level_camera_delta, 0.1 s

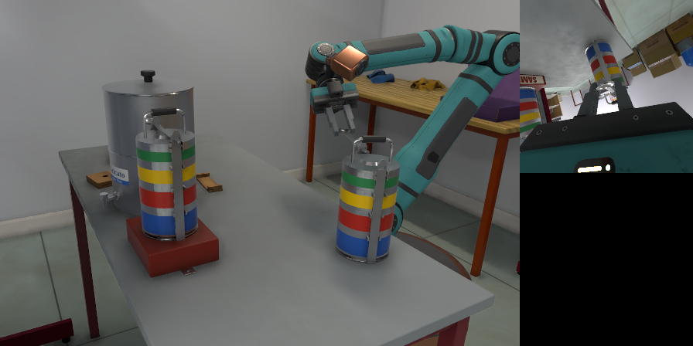R 204 274 1063, 16 60 -78, 98 -16 8, 29. Camera 481, 1 34 94, 100 -2 0

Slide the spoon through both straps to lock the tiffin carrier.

R503500468499500500490
